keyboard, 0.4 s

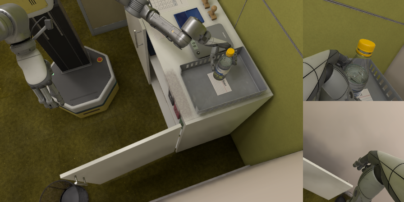R -343 677 326, 0 100 0, 32 0 -95, 104, tips 9 -10 133, 25 112 135, 7 113 135, -11 113 131. L 301 955 557, 24 67 -70, -95 0 -32, 83, tips 10 -1 134, 24 -100 136, 6 -101 135, -11 -102 131. Camera 1867, -4 93 37, 100 4 0

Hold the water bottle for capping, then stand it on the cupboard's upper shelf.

L> x3 thumb 1 -2 0 index 1 3 0 middle 0 3 0 ring 0 1 0
